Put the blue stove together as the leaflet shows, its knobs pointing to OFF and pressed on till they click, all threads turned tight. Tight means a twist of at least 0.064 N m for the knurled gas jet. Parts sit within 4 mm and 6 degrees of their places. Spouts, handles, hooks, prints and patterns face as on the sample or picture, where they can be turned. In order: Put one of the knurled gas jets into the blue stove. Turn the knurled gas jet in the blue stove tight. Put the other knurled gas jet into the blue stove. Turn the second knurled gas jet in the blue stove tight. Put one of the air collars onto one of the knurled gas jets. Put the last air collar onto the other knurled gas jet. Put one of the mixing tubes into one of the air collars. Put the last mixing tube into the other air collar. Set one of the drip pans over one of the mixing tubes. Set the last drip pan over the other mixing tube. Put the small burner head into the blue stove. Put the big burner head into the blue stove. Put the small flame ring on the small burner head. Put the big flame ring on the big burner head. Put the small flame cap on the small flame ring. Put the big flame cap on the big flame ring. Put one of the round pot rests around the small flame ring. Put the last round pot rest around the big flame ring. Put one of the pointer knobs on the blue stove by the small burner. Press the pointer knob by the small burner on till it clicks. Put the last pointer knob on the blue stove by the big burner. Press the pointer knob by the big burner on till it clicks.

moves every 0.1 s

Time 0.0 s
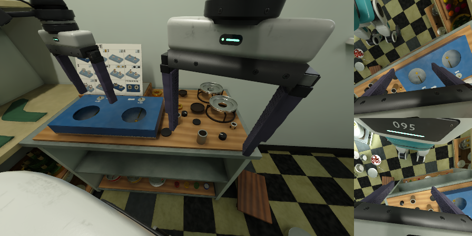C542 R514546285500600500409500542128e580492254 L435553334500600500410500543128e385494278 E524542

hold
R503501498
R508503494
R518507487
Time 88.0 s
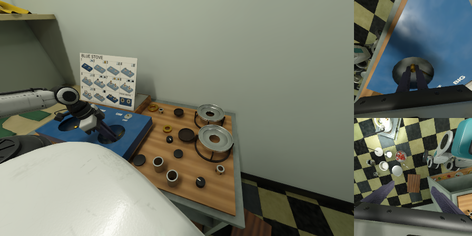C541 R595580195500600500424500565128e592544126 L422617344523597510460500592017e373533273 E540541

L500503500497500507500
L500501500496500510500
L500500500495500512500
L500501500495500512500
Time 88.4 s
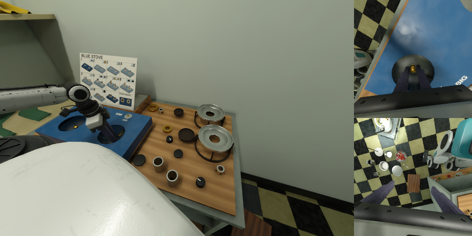C541 R595580195500600500424500565128e592543126 L422617344512599505460500592026e375531281 E540541

L500501500496500508500
L500500500498500505500
hold
L500500500
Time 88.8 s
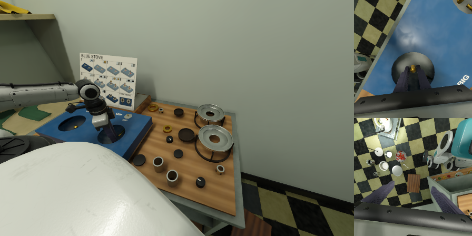C541 R595580195500600500424500565128e592544126 L422618344500600501460500592026e376530287 E540541

hold
hold
L500500500499480500500
L500500500499459500500e500502501
L500500500500452500500
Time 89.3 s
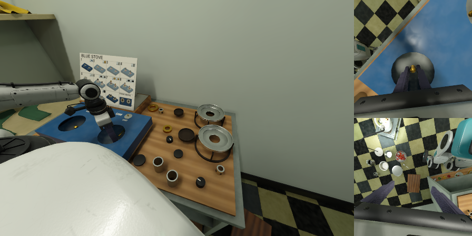C541 R595580195500600500424500565128e592543126 L422618344500600500434500575026e376531288 E540541

L500500500500452500500
L500500500500452500500e499502499
L500500500500452500500
L500500500500452500500
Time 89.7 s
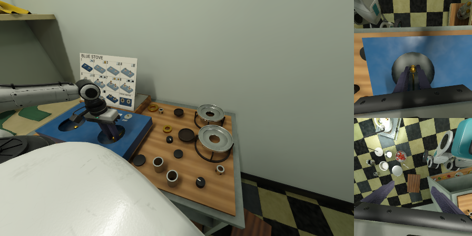C541 R595581195500600500424500565128e592544126 L422618344500600500401500511026e376531287 E540541

L500500500500452500500
L501500500500452500500e500501500
L500500500500452500500
L500500500500452500500e500501500
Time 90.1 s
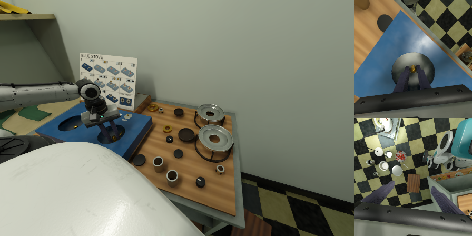C541 R595580195500600500424500565128e592544126 L422618344500600500414500449026e376531287 E540541

L500500500500452500500
L500500500500452500500e500501500
L500500500500452500500
L500500500500452500500
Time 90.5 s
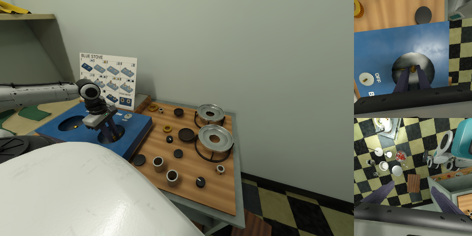C541 R595580195500600500424500565128e592543126 L422617344500600500480500402026e376531287 E540541

L500500500500452500500e499503499
L500500500500452500500
L500500500501455500500
L500500500501473500500
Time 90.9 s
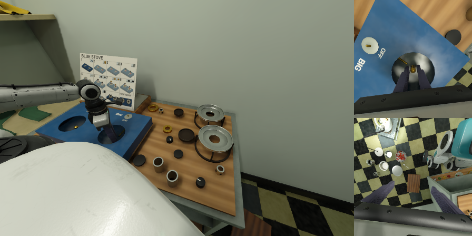C541 R595581195500600500424500565128e592544126 L422618344500600500550500414026e376532287 E540541

L500500500500491500500
hold
L500500500500500500474
hold
hold
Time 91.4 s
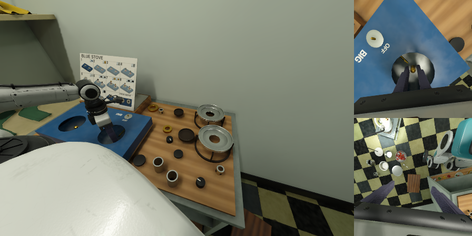C541 R595581195500600500424500565128e592544126 L422618344500600500557500418026e376531287 E540541

hold
hold
hold
L500500500500504500500
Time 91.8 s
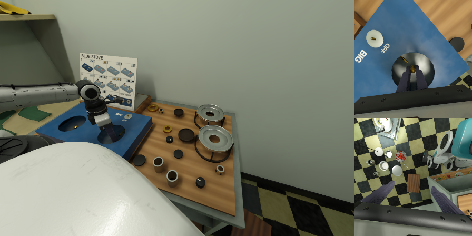C541 R595581195500600500424500565128e592544126 L422618344500600500557500418017e376531287 E540541

L500500500500522500500
L500500500500541500500e500502500
L500500500500549500500
L500500500500550500500
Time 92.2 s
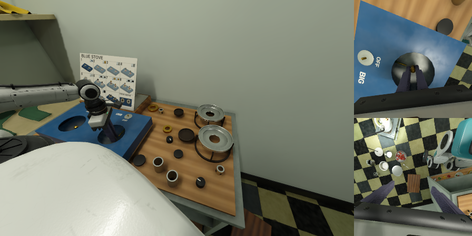C541 R595581195500600500424500565128e592544126 L422618344500600500518500402017e376531287 E540541

L500500500500550500500e500502500
L500500500500551500500
L500500500500551500500
L500500500500551500500
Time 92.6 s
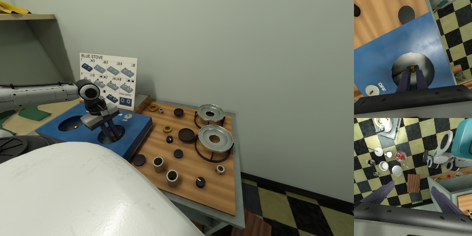C541 R595580195500600500424500565128e592544126 L422618344500600500436500423017e376531287 E540541

L500500500500551500500e500500500
L500500501500550500500
L500500501500550500500
L500500501500551500500e500501501
